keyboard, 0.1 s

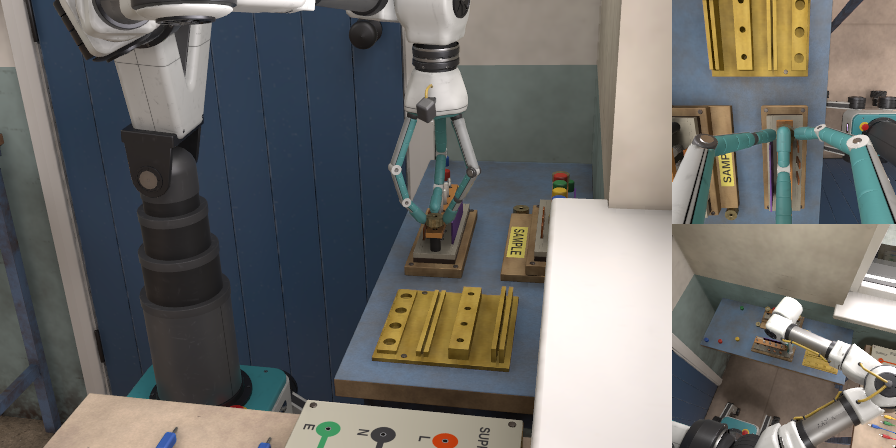R 106 486 1108, -2 100 0, -71 -1 70, 26, tips 0 -17 199, 17 10 200, 18 -11 179. Base. Camera 569, -3 41 91, 100 7 0

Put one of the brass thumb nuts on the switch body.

> x15
